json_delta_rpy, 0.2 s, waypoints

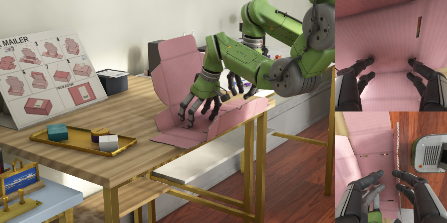R 434 -55 874, 13 3 -99, -99 3 -13, 17, tips 19 -23 147, 18 10 144, -18 18 146, -18 -23 147. L 535 61 804, 36 -7 -93, 15 99 -1, 75, tips 18 45 146, 18 -46 146, -18 -46 147, -18 46 147. Base. Camera -415 1338 1316, 61 -73 -29, -77 -64 -3

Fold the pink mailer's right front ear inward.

{"right": {"position": {"x": -6.1, "y": -12.9, "z": 0.2}, "rotation": {"roll": 4.7, "pitch": 3.8, "yaw": -7.3}, "thumb": {"thumb_x": 0.0, "thumb_y": 5.0, "thumb_z": 0.0}, "index": {"index_x": 0.0, "index_y": 5.8, "index_z": 2.0}, "middle": {"middle_x": 0.0, "middle_y": -4.0, "middle_z": 0.0}, "ring": {"ring_x": 0.0, "ring_y": 6.0, "ring_z": 0.0}}, "left": {"position": {"x": -2.3, "y": 1.2, "z": -19.8}, "rotation": {"roll": 1.0, "pitch": 0.0, "yaw": 0.1}, "grip": 0.70, "thumb": {"thumb_x": 0.1, "thumb_y": 1.8, "thumb_z": 0.8}, "index": {"index_x": 0.0, "index_y": -11.7, "index_z": 1.1}, "middle": {"middle_x": 0.0, "middle_y": 0.2, "middle_z": 0.0}, "ring": {"ring_x": 0.0, "ring_y": 0.3, "ring_z": 0.0}}, "base": {"forward": 0.2, "left": 0.1, "turn_left": 0.0}}
